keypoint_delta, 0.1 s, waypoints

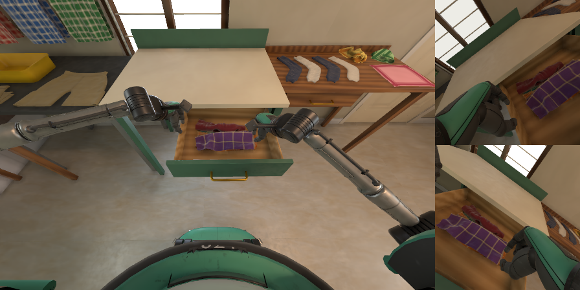R 143 428 345, -11 99 8, -6 -9 99, 7, tips 15 31 123, 16 62 124, 6 44 73, -10 41 65, -21 39 59. L -140 413 383, 10 99 3, -7 3 -100, 19, tips 15 -23 125, 15 -71 126, 7 -44 74, -10 -40 66, -22 -39 59. Base. Head 0 48. Camera 1294, 0 82 58, 100 0 0

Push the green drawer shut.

R480500469500500502500500502t500500501i500501500m500499501r500499501l501500501 L479490494502499487502501497t500501500i500499500m500500499r500500500l500500499 B500501500
